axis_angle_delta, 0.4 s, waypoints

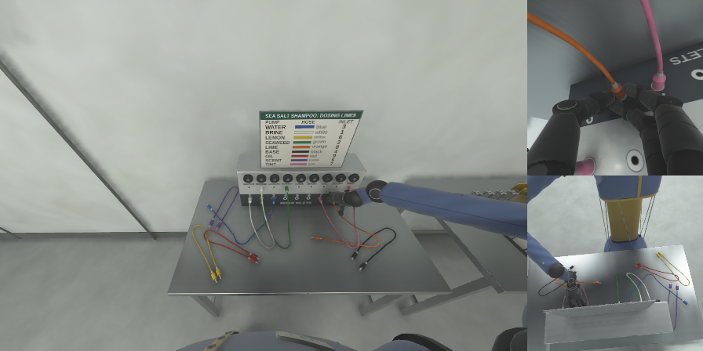R 782 -431 943, 60 -7 -79, 34 92 18, 1, tips 0 -12 175, 15 22 179, -15 1 174. Base. Camera 139 -11 1748, 73 -1 -68, -1 -100 -1

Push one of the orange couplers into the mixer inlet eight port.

position: -0.9 0.5 -0.4; rotation: -0.01 -0.98 0.18 10.3; gripper: 2.3; thumb: 0.0 -1.2 0.1; index: 0.0 0.2 -0.1; middle: 0.0 1.9 0.4
